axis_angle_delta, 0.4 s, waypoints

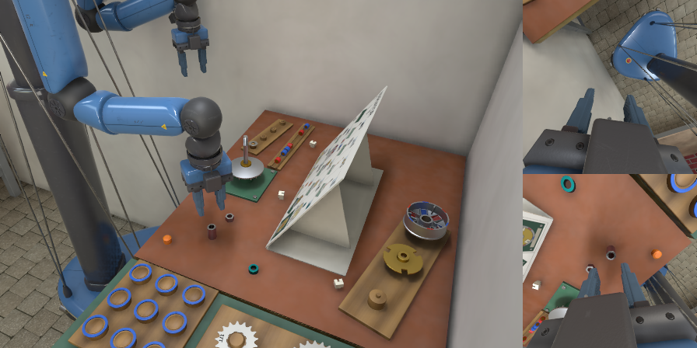R 376 -322 91, 0 3 -100, -88 -47 -2, 36. L 251 180 175, 2 0 -100, -86 -50 -1, 49. Base. Camera 524 -982 704, -4 78 -62, 100 6 1

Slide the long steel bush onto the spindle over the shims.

right position: -0.4 -0.9 -0.2; rotation: -0.70 -0.01 0.72 2.3
left position: 0.0 0.0 0.0
base: 0.0 0.0 0.0
